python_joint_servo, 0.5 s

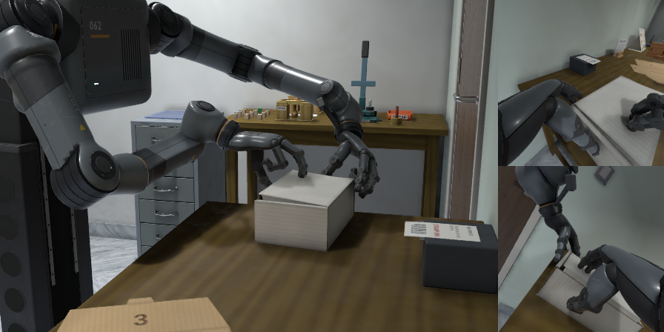R joints 31 14 -79 105 -33 -86 87, 451 129 887, 46 9 -88, 88 6 47, 64, tips 17 8 124, 27 88 125, 6 89 124, -13 40 66. L joints 32 67 -45 98 112 -40 2, 563 181 872, -27 -61 -74, -92 39 1, 91, tips 17 7 124, 29 -101 125, 6 -101 124, -13 -40 67. Torso joints 658. Base. Camera 869 -1020 1192, -39 89 -22, 92 40 -1
right.servo_j([0.535, 0.237, -1.387, 1.825, -0.573, -1.500, 1.518])
right.gripper.move(0.064)
right.move_thumb(0.017, 0.008, 0.124)
right.move_index(0.027, 0.088, 0.125)
right.move_middle(0.006, 0.089, 0.124)
right.move_ring(-0.013, 0.040, 0.066)
left.servo_j([0.560, 1.164, -0.777, 1.712, 1.956, -0.699, 0.032])
left.gripper.move(0.091)
left.move_thumb(0.017, 0.007, 0.124)
left.move_index(0.029, -0.101, 0.125)
left.move_middle(0.006, -0.101, 0.124)
left.move_ring(-0.013, -0.040, 0.067)
torso.move(0.658)
base.move(0.000, 0.000, 0.000)

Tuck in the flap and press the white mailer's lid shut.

right.servo_j([0.524, 0.238, -1.397, 1.800, -0.584, -1.480, 1.539])
right.gripper.move(0.063)
right.move_index(0.027, 0.086, 0.125)
right.move_middle(0.006, 0.087, 0.124)
left.servo_j([0.560, 1.164, -0.778, 1.711, 1.956, -0.698, 0.033])
left.gripper.move(0.090)
left.move_thumb(0.017, 0.006, 0.124)
left.move_index(0.028, -0.100, 0.125)
left.move_middle(0.006, -0.100, 0.124)
